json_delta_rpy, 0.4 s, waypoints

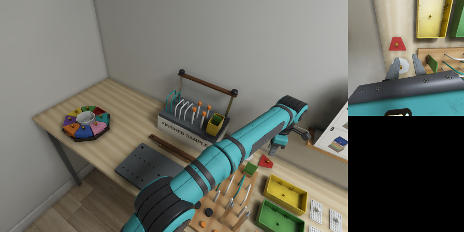R 701 -690 141, -3 -11 -99, -97 24 0, 33. Base. Camera 151 -287 764, 73 5 -68, 13 -99 7

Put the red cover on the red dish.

{"arm": {"position": {"x": 15.7, "y": -21.4, "z": -40.1}, "rotation": {"roll": -2.5, "pitch": 0.6, "yaw": 1.4}}, "base": {"forward": 0.1, "left": 0.0, "turn_left": 0.0}}
